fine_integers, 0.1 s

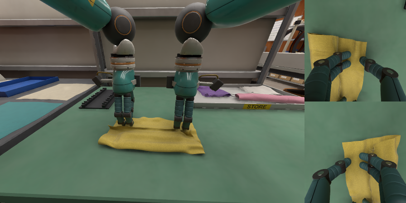R 463 -83 20, -2 0 -100, -98 17 2, 17, tips 0 -18 146, 12 16 147, -12 16 147. L 484 72 19, -2 0 -100, 100 -5 -2, 18, tips 0 18 145, 12 -17 147, -12 -17 147. Base. Head 0 26. Camera 200 0 212, 90 0 -44, 0 -100 0
46316,-8308,1956,20118,-23978,-183,1679,0,-1750,14554,1151,1640,14681,-1152,1638,14680,48373,7249,1915,-22693,-21492,257,1760,0,1781,14537,1152,-1705,14686,-1151,-1671,14663,0,0,0,-23,4508

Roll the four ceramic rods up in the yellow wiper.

46315,-8308,1656,20119,-23975,-185,1712,0,-1780,14563,1151,1677,14692,-1152,1674,14692,48373,7249,1614,-22693,-21489,258,1759,0,1843,14562,1151,-1674,14698,-1152,-1655,14684,0,-5,0,-28,4514
